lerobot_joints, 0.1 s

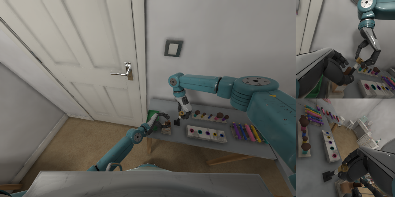R joints 79 20 -104 66 97 -102 -160, 434 -206 142, 1 0 -100, -88 -47 -1, 23, tips 15 27 124, 21 65 126, 4 65 125. L joints 4 4 -40 88 49 -16 30, 387 -117 121, 0 -94 -34, -100 0 -1, 38, tips 15 -21 124, 21 -73 125, 4 -74 125. Torso joints 387. Base. Camera 119 1 678, 63 1 -78, 1 -100 0
{"right_j1.pos": 79.4, "right_j2.pos": 20.1, "right_j3.pos": -103.5, "right_j4.pos": 66.0, "right_j5.pos": 96.9, "right_j6.pos": -102.1, "right_j7.pos": -160.5, "right_grip.pos": 24, "right_thumb_x.pos": 15.5, "right_thumb_y.pos": 26.8, "right_thumb_z.pos": 124.2, "right_index_x.pos": 20.8, "right_index_y.pos": 64.9, "right_index_z.pos": 125.8, "right_middle_x.pos": 3.6, "right_middle_y.pos": 64.6, "right_middle_z.pos": 125.2, "left_j1.pos": 4.2, "left_j2.pos": 4.2, "left_j3.pos": -39.6, "left_j4.pos": 87.9, "left_j5.pos": 48.8, "left_j6.pos": -16.0, "left_j7.pos": 29.7, "left_grip.pos": 39, "left_thumb_x.pos": 14.8, "left_thumb_y.pos": -20.6, "left_thumb_z.pos": 123.9, "left_index_x.pos": 21.1, "left_index_y.pos": -73.3, "left_index_z.pos": 125.3, "left_middle_x.pos": 4.2, "left_middle_y.pos": -73.6, "left_middle_z.pos": 125.3, "t1.pos": 387.2, "forward.pos": 0.0, "left.pos": 0.0, "turn_left.pos": 0.0}

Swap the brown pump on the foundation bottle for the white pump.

{"right_j1.pos": 78.0, "right_j2.pos": 19.2, "right_j3.pos": -103.8, "right_j4.pos": 63.9, "right_j5.pos": 96.0, "right_j6.pos": -101.2, "right_j7.pos": -161.5, "right_grip.pos": 8, "right_thumb_x.pos": 16.6, "right_thumb_y.pos": 40.1, "right_thumb_z.pos": 121.0, "right_index_x.pos": 21.1, "right_index_y.pos": 55.3, "right_index_z.pos": 122.5, "right_middle_x.pos": 4.3, "right_middle_y.pos": 60.2, "right_middle_z.pos": 123.4, "left_j1.pos": 4.2, "left_j2.pos": 4.2, "left_j3.pos": -39.6, "left_j4.pos": 87.9, "left_j5.pos": 48.8, "left_j6.pos": -16.0, "left_j7.pos": 29.7, "left_grip.pos": 40, "left_thumb_x.pos": 14.8, "left_thumb_y.pos": -20.3, "left_thumb_z.pos": 124.0, "left_index_x.pos": 21.1, "left_index_y.pos": -73.5, "left_index_z.pos": 125.3, "left_middle_x.pos": 4.2, "left_middle_y.pos": -73.5, "left_middle_z.pos": 125.4, "t1.pos": 387.2, "forward.pos": 0.0, "left.pos": 0.0, "turn_left.pos": 0.0}
